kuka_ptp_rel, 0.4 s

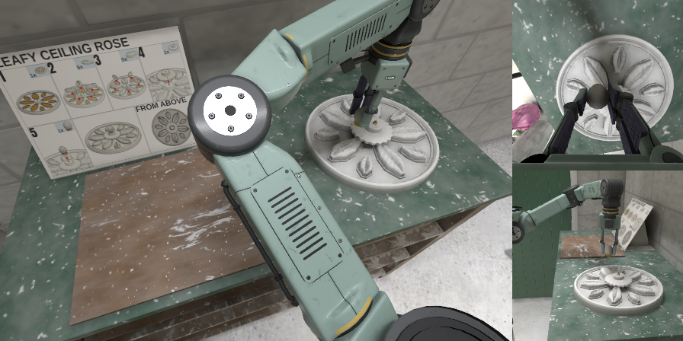R joints -26 114 79 95 65 99 -148, 667 -214 148, -1 1 -100, 96 -26 -1, 34. Torso joints 618. Base. Camera 296 145 553, 57 -15 -80, -29 -96 -2

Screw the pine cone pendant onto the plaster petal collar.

PTP_REL {A1 11.77, A2 -0.69, A3 6.90, A4 -10.47, A5 1.81, A6 -1.96, A7 -6.23}
GRIP(0.0)
